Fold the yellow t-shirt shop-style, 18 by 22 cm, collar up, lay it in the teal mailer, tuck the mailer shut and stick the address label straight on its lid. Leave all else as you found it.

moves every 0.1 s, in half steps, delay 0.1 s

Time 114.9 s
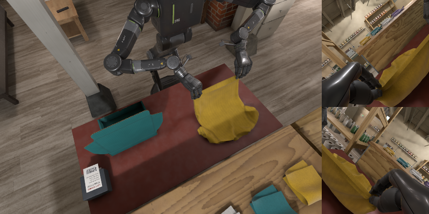C561 R540692375528592473566461436000t516541624i523552626m507551627r487547621l472549610e431658403 L602692405504593462490538592000t516460625i522446627m505450626r487453622l472451609e649648506

R474554555505498504500 L473552556506502502500e497516522
R474554553505498504500 L474550553506502500500
R474550553504498506500 L474552553506502500500
R475548551504498506500 L476550549508502501500
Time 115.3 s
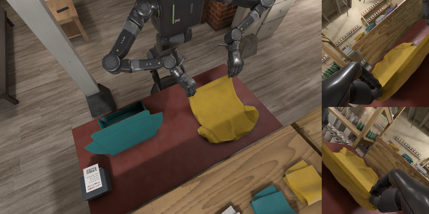C561 R535703385525594476568465435000t516541624i523552626m507551627r487547621l472549610e427662407 L597703415503594465491535593000t516460625i522446627m505450626r487453622l472451609e648652511

R476548549506498506500 L476550549510502501500
R476548547508498507500 L476548547510502501500
R479546546506498508500 L479546546508502501500
R479544546506498508500 L479544546508502501500
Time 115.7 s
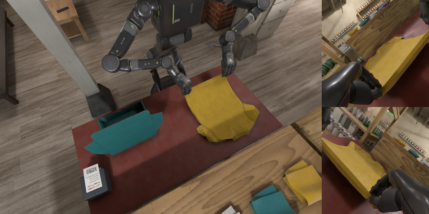C561 R531712394522596480570471435000t516541624i523552626m507551627r487547621l472549610e424665411 L592712425502596471492529595000t516460625i522446627m505450626r487453622l472451609e647656514

R479542546506498506500 L477542545510502501500
R477538545506498506500e490506511 L477538545510502501500e496510507
R477536545508496507500 L476536547511504499500
R478534548508496509500 L478532548511504499500
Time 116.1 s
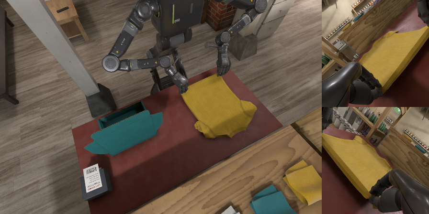C561 R526721403517597484572476435000t516541624i523552626m507551627r487547621l472549610e422667414 L588721434501597477493523597000t516460625i522447627m505450626r487453622l472451609e646658516

R479530544508496509500 L479530546513504500500
R486520531 L486520529
L494508513
hold
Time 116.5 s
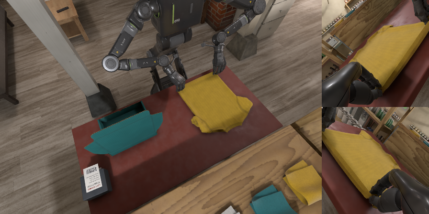C561 R523726411514598488574482436000t516541624i523552626m507551627r487547621l472549610e421668416 L584726441501598483495518598000t516460625i522447627m505450626r487453622l472451609e645660517

hold
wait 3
R501500498 L501500498
hold
L501500498
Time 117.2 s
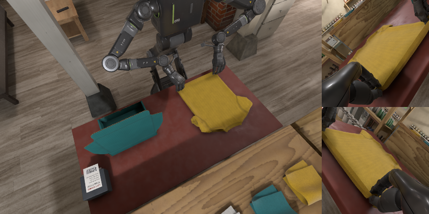C561 R523726411513598488574482436000t516541624i523552626m507551627r487547621l472549610e421668416 L584726441501598483495517598000t516460625i522447627m505450626r487453622l472451609e645660517

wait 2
R500500500502500501500t503530485i496484493m498489493r500503501l499503500 Lt503467483i498519491m500508495r500497500l499497500
R497500501501500503500t501509495i498500498m497504498r499512501l497512501 L499500502502500501500t500489494i499502498m499494499r499489501l498488502
R497500501503500503500t500483500i500518500m498520500r499522501l498524501 L501500504504500501500t499514499i500483499m499480500r499477502l499476501
R497498503t501473501i503524501m500528501r499524500l500525500 L501500504t499525500i501478499m499475501r500477500l500475500
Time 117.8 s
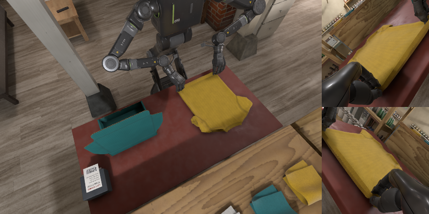C561 R523726411513599489574483435000t514542624i519556626m504554627r487554622l470556610e422668415 L584726441501599483495517598000t516459624i520444626m505447625r487447622l471445611e645660517

R497500503503500503500t500470501i501519499m500523499r501516500 L501500504504500499500t499530501i500477499m500481500
Rt500484500i500512499m500511498r501509499l501509499 L499500504t499517500i500487499m500488499r501492499l501492499
R497500503503500503500t500495500i500503499r501506499l502505499 L499500504504500501500t500505499i500496499m500495499r501493499l501495499
R497500503503500503500t500501500 L499500504504500501500t500499500i500501500l501496499
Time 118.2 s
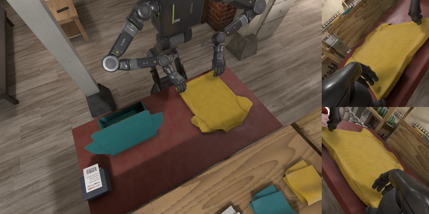C561 R522726411511599491575486435048t515515624i521577625m504578626r487574622l471578610e422668415 L584726442501599486495514599048t515486624i521422625m504424625r487426622l471423610e645660517

Rr500503500 L499500502504500499500
R499500502501500503500l500501500 L499498502504500499500
R499498502501500503500 L499498502
R497498501503500503500 L499498504504500501500i500499500
